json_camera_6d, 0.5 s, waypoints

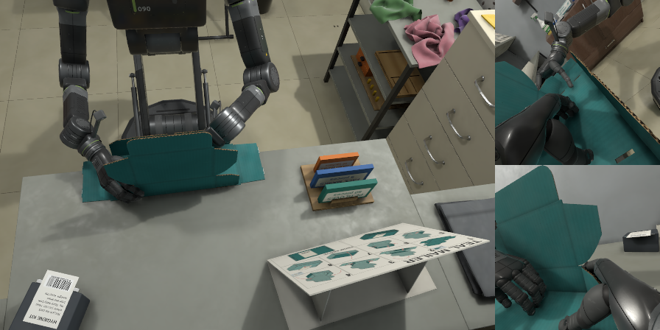R -301 45 1073, 79 39 47, 12 65 -75, 87, tips 16 -4 125, 22 99 125, 4 97 125, -12 93 122, -28 98 106. L -172 12 1123, -8 61 79, 98 -9 16, 72, tips 15 -3 124, 20 -91 125, 4 -90 125, -12 -91 122, -28 -93 108. Base. Camera 1800, 9 -51 -86
{"right": {"position": [-0.301, 0.045, 1.073], "rotation": [0.599, -0.648, -0.471, 0.118, 0.653, -0.748], "gripper": 0.087, "thumb": [0.016, -0.004, 0.125], "index": [0.022, 0.099, 0.125], "middle": [0.004, 0.097, 0.125], "ring": [-0.012, 0.093, 0.122], "little": [-0.028, 0.098, 0.106]}, "left": {"position": [-0.172, 0.012, 1.123], "rotation": [-0.169, -0.791, 0.588, 0.983, -0.087, 0.164], "gripper": 0.072, "thumb": [0.015, -0.003, 0.124], "index": [0.020, -0.091, 0.125], "middle": [0.004, -0.090, 0.125], "ring": [-0.012, -0.091, 0.122], "little": [-0.028, -0.093, 0.108]}, "base": [0.000, 0.000, 0.000]}

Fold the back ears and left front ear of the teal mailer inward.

{"right": {"position": [-0.303, 0.059, 1.094], "rotation": [0.584, -0.695, -0.420, 0.120, 0.585, -0.802], "gripper": 0.087, "thumb": [0.011, -0.006, 0.124], "index": [0.019, 0.096, 0.125], "middle": [0.004, 0.097, 0.125], "ring": [-0.012, 0.093, 0.122], "little": [-0.028, 0.098, 0.106]}, "left": {"position": [-0.172, 0.017, 1.135], "rotation": [-0.174, -0.796, 0.580, 0.981, -0.086, 0.176], "gripper": 0.057, "thumb": [0.019, -0.008, 0.125], "index": [0.021, -0.089, 0.126], "middle": [0.004, -0.090, 0.125], "ring": [-0.012, -0.091, 0.122], "little": [-0.027, -0.093, 0.108]}, "base": [0.000, 0.000, 0.000]}
